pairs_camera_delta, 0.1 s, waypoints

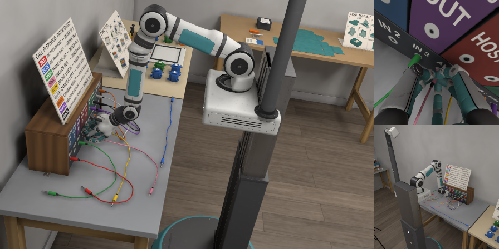R -443 46 1840, -83 43 36, 25 -29 92, 5, tips 0 -9 140, 8 -3 140, 4 7 140, -5 13 142, -11 -8 143. Camera 1169, 13 -83 -55

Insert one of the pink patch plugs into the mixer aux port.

position x=-11 y=-4 z=-1 rotation rx=+0.0 ry=-0.4 rz=+0.7 grip=-5 thumb thumb_x=+0 thumb_y=+10 thumb_z=-7 index index_x=-17 index_y=+5 index_z=-14 middle middle_x=-9 middle_y=-15 middle_z=-14 ring ring_x=+11 ring_y=-22 ring_z=-18 little little_x=+20 little_y=+13 little_z=-16
